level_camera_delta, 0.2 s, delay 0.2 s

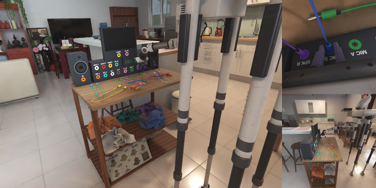R -34 356 1474, -30 84 45, -82 1 -57, 26. Base. Camera 1209, -2 39 92, 100 5 0

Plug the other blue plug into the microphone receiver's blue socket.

R505490493500498500500 B500500500
